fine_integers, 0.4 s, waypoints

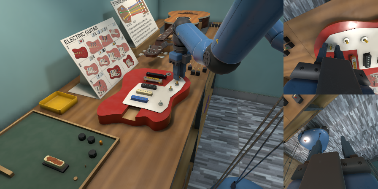R 355 -386 114, 1 0 -100, -5 -100 0, 60. L 494 -67 73, 0 0 -100, 15 99 0, 27. Base. Camera 8 630 529, 61 -57 -55, -70 -71 -4
35539,-38577,11418,-31400,811,-87,6014,49365,-6729,7274,-2287,-31328,3,2665,0,0,0

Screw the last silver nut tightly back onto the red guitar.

35554,-38575,11425,-31400,811,-88,6014,49319,-6611,9906,-1603,-31371,4,2665,-36,56,0
